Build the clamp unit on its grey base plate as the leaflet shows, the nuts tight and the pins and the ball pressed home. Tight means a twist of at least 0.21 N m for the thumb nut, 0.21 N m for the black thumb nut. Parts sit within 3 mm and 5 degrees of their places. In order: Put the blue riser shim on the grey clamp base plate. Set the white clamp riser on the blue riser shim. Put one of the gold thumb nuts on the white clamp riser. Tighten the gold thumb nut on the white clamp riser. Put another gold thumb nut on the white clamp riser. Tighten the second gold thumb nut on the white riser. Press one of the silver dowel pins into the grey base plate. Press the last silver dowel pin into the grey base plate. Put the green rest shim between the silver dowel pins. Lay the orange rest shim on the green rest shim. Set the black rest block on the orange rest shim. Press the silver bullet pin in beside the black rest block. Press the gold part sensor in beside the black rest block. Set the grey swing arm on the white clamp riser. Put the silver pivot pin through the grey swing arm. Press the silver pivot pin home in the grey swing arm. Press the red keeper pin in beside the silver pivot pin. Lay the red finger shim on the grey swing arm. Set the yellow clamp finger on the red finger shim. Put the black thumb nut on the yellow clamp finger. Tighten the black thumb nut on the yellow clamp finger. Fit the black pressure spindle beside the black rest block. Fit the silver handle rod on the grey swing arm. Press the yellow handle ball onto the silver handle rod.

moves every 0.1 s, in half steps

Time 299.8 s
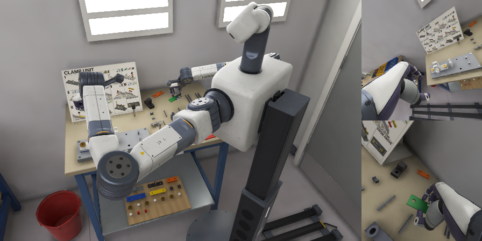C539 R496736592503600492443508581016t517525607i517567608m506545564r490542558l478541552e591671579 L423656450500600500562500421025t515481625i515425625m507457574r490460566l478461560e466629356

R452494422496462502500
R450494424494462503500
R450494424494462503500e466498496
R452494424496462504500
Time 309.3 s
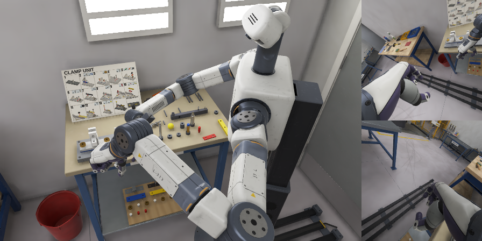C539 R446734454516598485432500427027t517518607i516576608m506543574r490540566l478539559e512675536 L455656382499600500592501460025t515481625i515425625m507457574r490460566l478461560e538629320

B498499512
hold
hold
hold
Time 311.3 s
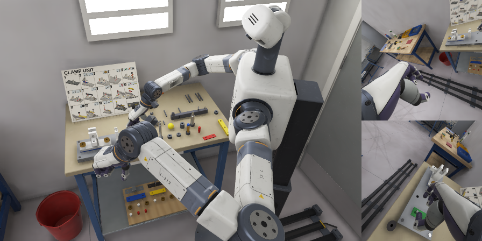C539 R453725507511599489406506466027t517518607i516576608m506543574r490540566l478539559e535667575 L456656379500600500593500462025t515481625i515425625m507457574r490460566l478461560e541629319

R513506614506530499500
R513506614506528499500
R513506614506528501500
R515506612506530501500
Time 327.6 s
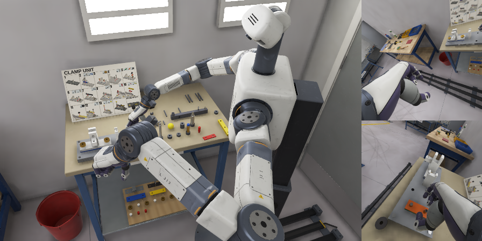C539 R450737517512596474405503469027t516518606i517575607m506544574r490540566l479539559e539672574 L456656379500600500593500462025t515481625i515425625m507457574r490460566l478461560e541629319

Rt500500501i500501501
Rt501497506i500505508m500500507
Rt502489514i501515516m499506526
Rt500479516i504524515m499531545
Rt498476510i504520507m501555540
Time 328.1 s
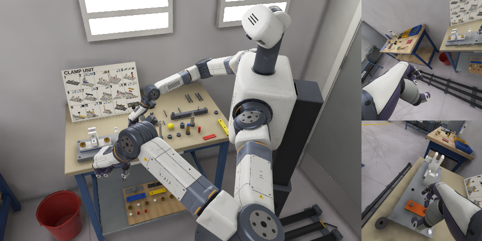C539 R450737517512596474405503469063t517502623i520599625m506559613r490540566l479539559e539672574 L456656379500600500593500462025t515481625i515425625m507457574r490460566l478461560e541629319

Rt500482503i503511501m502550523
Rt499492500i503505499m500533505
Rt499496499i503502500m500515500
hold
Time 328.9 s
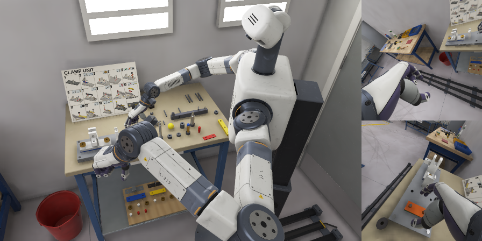C539 R450732517512596474405503470074t515504625i524591625m506594626r490540566l479539559e539671575 L456656379500600500593500462025t515481625i515425625m507457574r490460566l478461560e541629319

R502414516502508498500t500512500i500488500m500489500
R502402532504514496500t500513500i500488500m500488500
R502406551509522495500t500511500i500490500m500488500e512444534
R504420569511530495500t500502500i500495500m500495500
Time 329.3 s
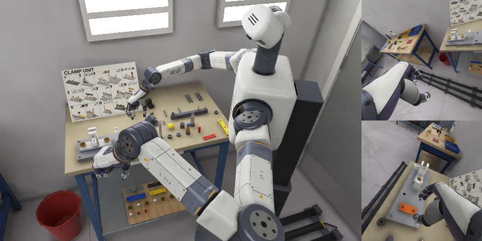C539 R450713525511597477402506482045t515518625i524577625m506578626r490540566l479539559e541662581 L456656379500600500593500462025t515481625i515425625m507457574r490460566l478461560e541629319

R505438579511534495500t500502500i500496500m500494500
R507456581511536495500t500503499m500497499
R507468581511536495500t500500499m500498500
R505478581511536495500t500505499i500497499m500496499
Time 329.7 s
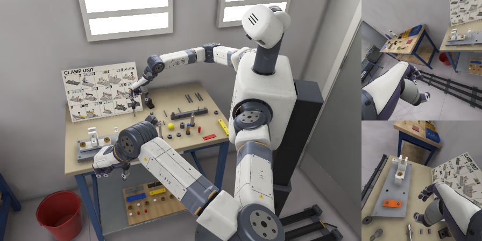C539 R452705540508598481401509505040t515519624i524574625m506575625r490540566l479539559e546655586 L456656379500600500593500462025t515481625i515425625m507457574r490460566l478461560e541629319

R505484581511536495500t500500501i500501500m500499500
R505490581512536497500t500500501i500501500
R505494581512536497500m500502500
R507500581510536499500m500501500
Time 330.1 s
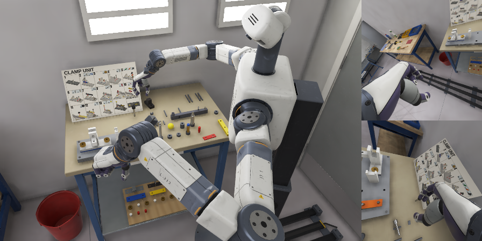C539 R453702559506599487407510534040t515519625i524574625m506574625r490540566l479539559e550653589 L456656379500600500593500462025t515481625i515425625m507457574r490460566l478461560e541629319

R507502581510536499500
R507508579510536499500e511488507
R505512579510536499500e506490505
R505518577510536499500
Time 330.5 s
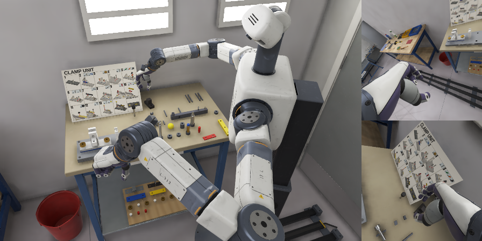C539 R454704574504600491417508555040t515519625i524574625m506574625r490540566l479539559e552651590 L456656379500600500593500462025t515481625i515425625m507457574r490460566l478461560e541629319

R505526577508536501500
R506538575508534501500
R506550573508532501500
R505564565508530501500
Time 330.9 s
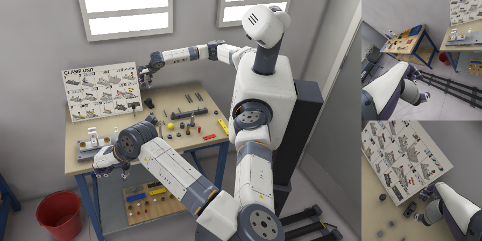C539 R455712591502600497435504576040t515519625i524574625m506574625r490540566l479539559e553653590 L456656379500600500593500462025t515481625i515425625m507457574r490460566l478461560e541629319

R504576555508526503500
R502584538506518503500
R501580524504512500500
R501568510
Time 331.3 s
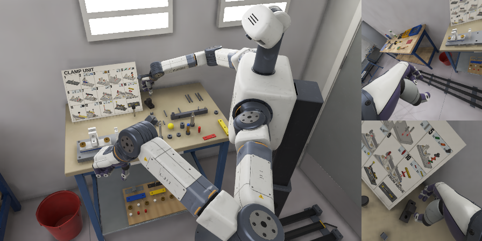C539 R455729599501600500444501583040t515519625i524574625m506574625r490540566l479539559e550660587 L456656379500600500593500462025t515481625i515425625m507457574r490460566l478461560e541629319

R502552504e493514491
R502536500
R500520500500500502500
hold
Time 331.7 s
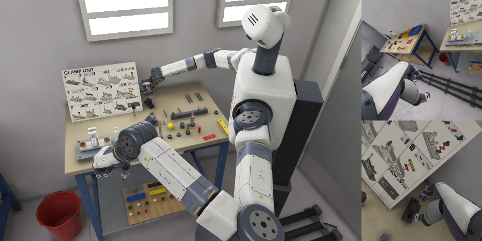C539 R455735599500600500444500583040t515519625i524574625m506574625r490540566l479539559e549662585 L456656379500600500593500462025t515481625i515425625m507457574r490460566l478461560e541629319

R500502500
hold
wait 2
R500508500
R500518500
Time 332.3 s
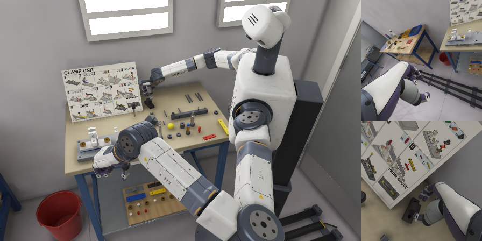C539 R455736599500600500444500583040t515519625i524574625m506574625r490540566l479539559e549663585 L456656379500600500593500462025t515481625i515425625m507457574r490460566l478461560e541629319

R498526498502500500500
R498528498
R500522500
R500514500
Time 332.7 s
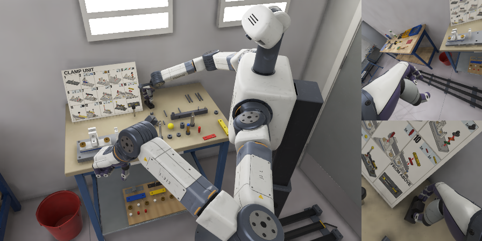C539 R455741599500600501444500583040t515519625i524574625m506574625r490540566l479539559e548665584 L456656379500600500593500462025t515481625i515425625m507457574r490460566l478461560e541629319

R500506500
hold
hold
Rt500507500i500494500m500494500
Rt500513500i500488500m500488500
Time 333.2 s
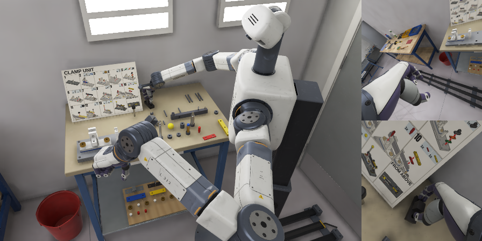C539 R455742599500600501444499583034t515523625i524571625m506571625r490540566l479539559e548666583 L456656379500600500593500462025t515481625i515425625m507457574r490460566l478461560e541629319

Rt500513500i500488500m500488500
Rt500505499i500498500m500498500
Rt502517494i499495498m500495497r500500498l500500499
Rt504532486i498487495m499488493r500500497l500500497
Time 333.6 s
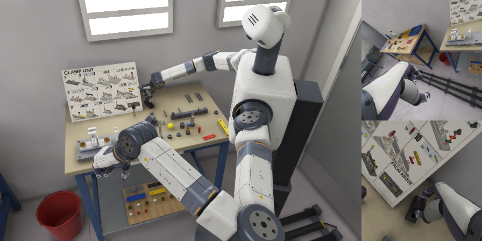C539 R455742599500600501444500583022t515528625i524566625m506566625r490540565l479539559e548666583 L456656379500600500593500462025t515481625i515425625m507457574r490460566l478461560e541629319

Rt505539481i497482493m499483491l501500497
R500496502i497481493m499482492r500500497
R500492502t504539481i497479492m499480491r500500497l501501498
R500486500l500500498
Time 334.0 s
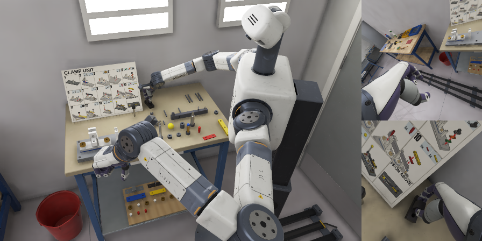C539 R455742599500600501444500583020t515531624i522565625m506565625r490540561l479540555e548666584 L456656380500600500593500462025t515481625i515425625m507457574r490460566l478461560e541629319

R500478498r500500497l500500498
R500472498i499479492l500500498
R500470500t504538481m499481491r500501497l500501498
R500474500
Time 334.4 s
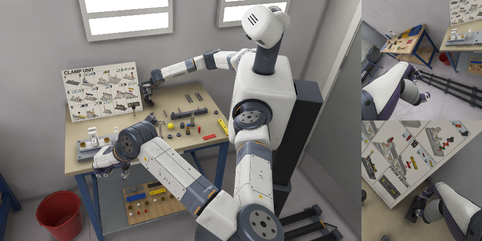C539 R455737599500600501444499583020t515530624i524565625m505565625r490541558l479540553e549664585 L456656380500600500593500462025t515481625i515425625m507457574r490460566l478461560e541629319

R500480500t504537482i498480493m500482492l500501498
Rr499501499
hold
Rt503536483i496482493r499501499l500501499
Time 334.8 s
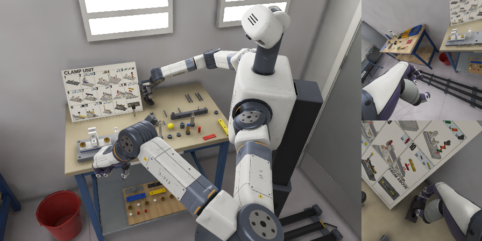C539 R455736599500600500444500583020t515530624i525565625m507565625r490542557l478541551e549663585 L456656380500600500593500462025t515481625i515425625m507457574r490460566l478461560e541629319

Rt503534485m498482492r500501499
hold
Rt504533485i498483494m499483492r500501499
hold
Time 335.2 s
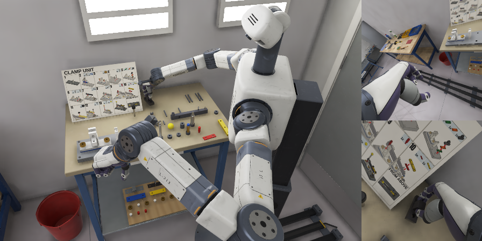C539 R455736599500600500444500583020t514530624i523565625m506565625r490543556l478542551e549663585 L456656380500600500593500462025t515481625i515425625m507457574r490460566l478461560e541629319

R500488500i498482493
R500476500
R500452498500500498500
R503426494
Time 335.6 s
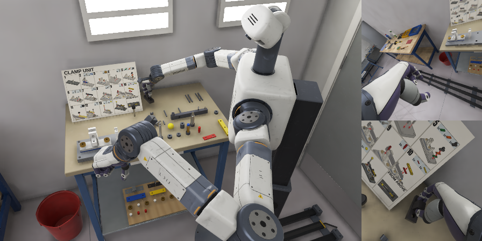C539 R455730599501600501444500583020t514530624i523565625m506565625r490543556l478542550e550662586 L456656380500600500593500462025t515481625i515425625m507457574r490460566l478461560e541629319

R501402488e508460517
R500390482500502500500e504456517
R498390468500504500500e497464510
R497396451500504500500e489470505
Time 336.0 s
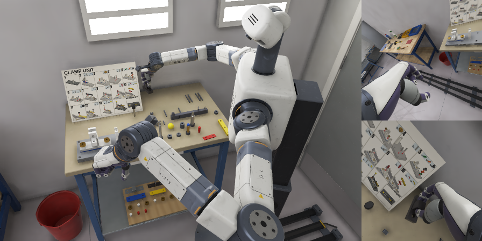C539 R455709594500600501446500584020t514530624i523565625m506565625r490543556l478542550e551654589 L456656380500600500593500462025t515481625i515425625m507457574r490460566l478461560e541629319

R495410433500506500500e478476498
R494430415500510498500e467488488
R491456398498510498500e456500479
R492484388500510498500e447510470
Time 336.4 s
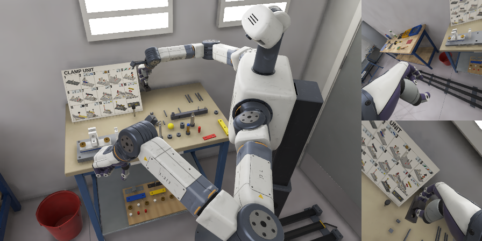C539 R454697579501600500450500587020t514530624i523565625m506565625r490543556l478542550e545651587 L456656380500600500593500462025t515481625i515425625m507457574r490460566l478461560e541629319

R493506386500512498500e444518463
R492524388500512500500e442526457
R492534392500512500500e443530451
R494540393500512498500e444532445
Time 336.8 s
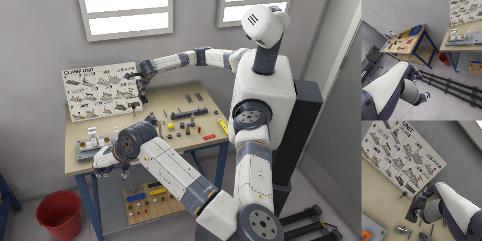C539 R452701557501600501458500591020t514530624i523565625m506565625r490543556l478542550e534656579 L456657380500600500593500462025t515481625i515425625m507457574r490460566l478461560e541629319

R494540395500512498500e446532442
R494542397500510498500e449534438
R493540399500510500500e453534434
R495544401500510500500e456534431
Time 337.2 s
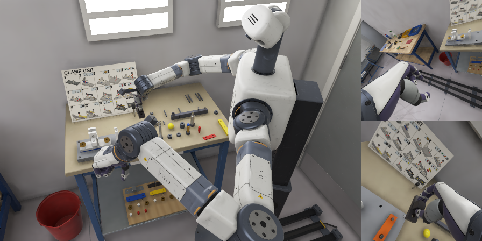C539 R451711533501600501466500594020t514530624i523565625m506565625r490543556l478542550e523663566 L456656380500600500593500462025t515481625i515425625m507457574r490460566l478461560e541629319

R496548407500510500500e463534431
R495552421500508500500e471532436
R497548441500506500500e484528450
R498548462e492524463
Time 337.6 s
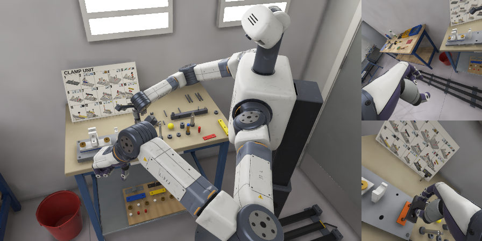C539 R450722519502600501471500596020t514530624i523565625m506565625r490543556l478542550e517670553 L456657379500600500593500462025t515481625i515425625m507457574r490460566l478461560e541629319

R500536480500502500500e497518477
R501526492e499510490
R500512498
hold
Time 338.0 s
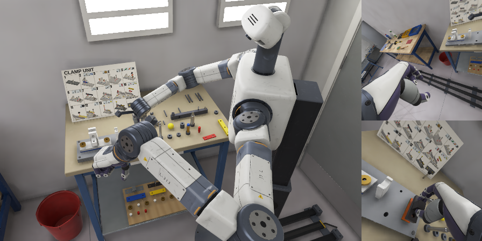C539 R450728517502600501472500596020t514530624i523565625m506565625r490543556l478542550e516673549 L456656380500600500593500462025t515481625i515425625m507457574r490460566l478461560e541629319

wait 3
Rt504534485m499482492
hold
hold
R502498500
R502500500498498502500
R500502500
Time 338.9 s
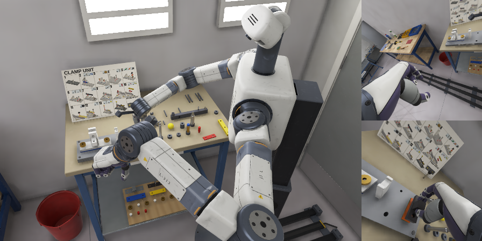C539 R450728517502600500471500596020t514530624i523565625m506565625r490543556l478542550e517673550 L456657379500600500593500462025t515481625i515425625m507457574r490460566l478461560e541629319

R500500500
R500498500500500502500
hold
hold
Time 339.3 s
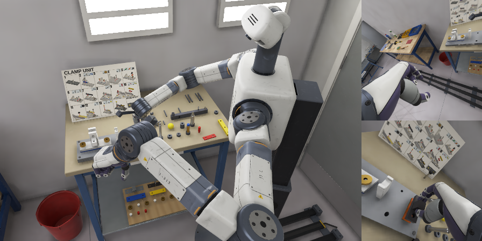C539 R450729517500600499471501596020t514530624i523565625m506565625r490543556l478542550e517673550 L456657380500600500593500462025t515481625i515425625m507457574r490460566l478461560e541629319

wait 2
R500500498
R500504498502498500500
R500506498
R502506500
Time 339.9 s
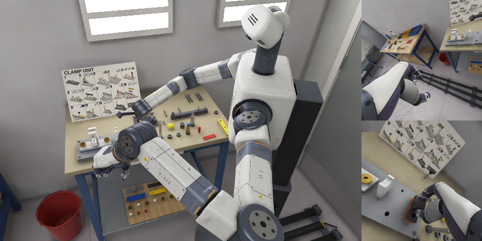C539 R450730517500600500470500595020t514530624i523565625m506565625r490543556l478542550e517674550 L456657379500600500593500462025t515481625i515425625m507457574r490460566l478461560e541629319

R502508500
R500510500
R500508500
R500508498
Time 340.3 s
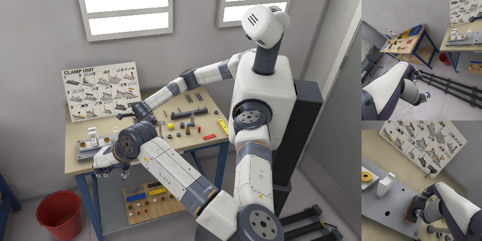C539 R450732517500600500470500595020t514530624i523565625m506565625r490543556l478542550e518675549 L456656380500600500593500462025t515481625i515425625m507457574r490460566l478461560e541629319

R500508500
R500506500
R502502500
hold
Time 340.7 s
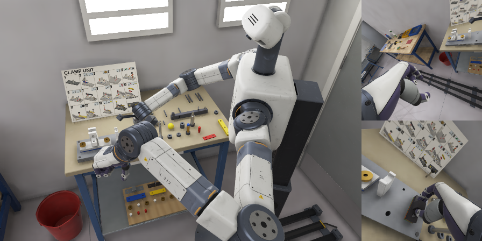C539 R450733517500600500470500595020t514530624i523565625m506565625r490543556l478542550e518675549 L456656379500600500593500462025t515481625i515425625m507457574r490460566l478461560e541629319

hold
Rt504532487i499483494
Rt502516495i500492498m500491497
R500500500t500499500i499500500m500500501
R500500500t500498500i499503500m500502500
R500498500t500496500i499504500m500504500
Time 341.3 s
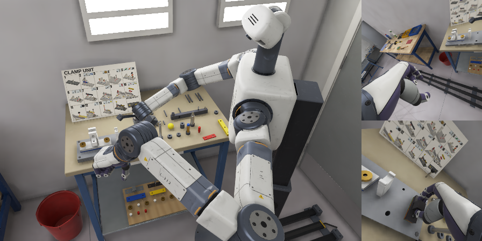C539 R450733517500600500470500595025t515527624i523567625m506567625r490543556l478542550e518675549 L456656379500600500593500462025t515481625i515425625m507457574r490460566l478461560e541629319

R500488500t500492500i500508500m500508500r500498502l500499502
R502472502500498500500i500506500m500507500r500499504l500499503
R509448511500492500500t500496500i501502500m500502500r500497505l501498506
R518428522500486500500r500499506l500500504e511464549
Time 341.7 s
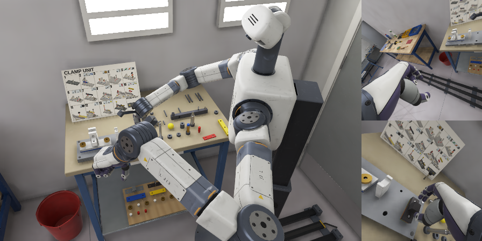C539 R451726518500600500466500594037t515521624i523573625m506573625r490540560l478540555e518674552 L456657379500600500593500462025t515481625i515425625m507457574r490460566l478461560e541629319

R530416538500478500500t500501500r500500504l500500502
R541416549500472498500r500501503l500500502
R548420556500468498500r500500502
R548424558500466500500r500500502
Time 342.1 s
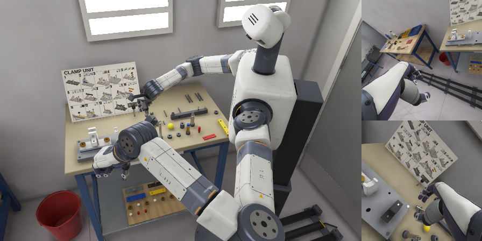C539 R459709528500600501448499585036t515521624i524572625m506572625r490541565l478540558e525665567 L456656379500600500593500462025t515481625i515425625m507457574r490460566l478461560e541629319

R550426560500464500500l501500501e569448586
R550428560498464498500r500500501l501500501e575444581
R550426560498464498500
R550428560500464500500l500499501
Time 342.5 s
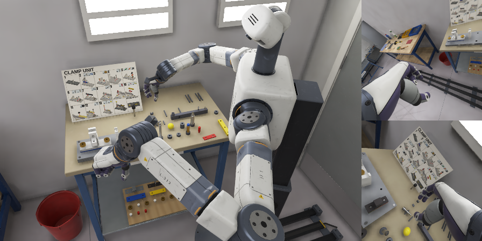C539 R469694540500600500428500569036t515521624i524572625m506572625r490541566l479540559e540654584 L456656379500600500593500462025t515481625i515425625m507457574r490460566l478461560e541629319

R549428562500462500500
R549428562500462500500
R549428562500464500500
R550428560500464500500
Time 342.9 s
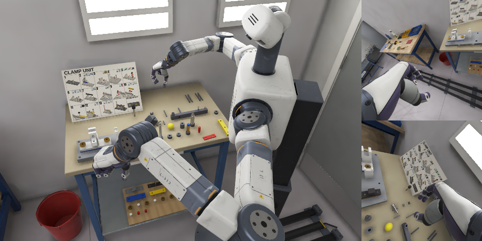C539 R478681552500600501414499551036t515521624i524572625m506572625r490540566l478539559e561644594 L456656379500600500593500462025t515481625i515425625m507457574r490460566l478461560e541629319

R550428560498464500500
R552428560498464500500
R551428562500464500500
R548430560500464500500
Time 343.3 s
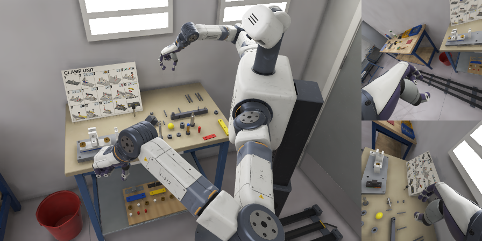C539 R490665565500600501403499524036t515521624i524572625m506572625r490540566l478539559e584635598 L456656379500600500593500462025t515481625i515425625m507457574r490460566l478461560e541629319

R544436555500466500500
R537446546500472500500
R528468535500478498500
R519486524500484500500
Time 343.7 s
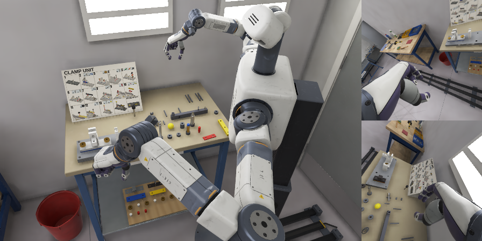C539 R497655574500600501400500506036t515521624i524572625m506572625r490540566l478539559e597630596 L456656379500600500593500462025t515481625i515425625m507457574r490460566l478461560e541629319

R510502515500492500500
R503512506
R500512500
hold
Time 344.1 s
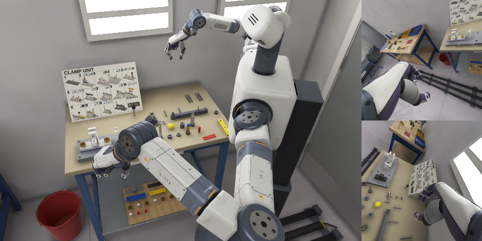C539 R498657575500600501400500503036t515521624i524572625m506572625r490540566l478539559e600630596 L456656379500600500593500462025t515481625i515425625m507457574r490460566l478461560e541629319

hold
hold
B499500497
B498499487
B496497472
